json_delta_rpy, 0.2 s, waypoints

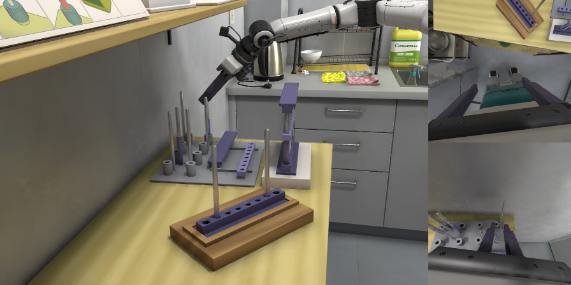R 592 -626 162, 62 -28 -73, -41 -91 0, 24. L 211 35 327, 0 0 -100, 0 -100 0, 128. Camera 600 649 493, -2 -94 -35, -100 4 -4

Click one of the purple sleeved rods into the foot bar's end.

{"right": {"position": {"x": 3.4, "y": -2.0, "z": -5.0}, "rotation": {"roll": -0.1, "pitch": -0.1, "yaw": 0.0}}, "left": {"position": {"x": -0.1, "y": -0.2, "z": -0.1}}}
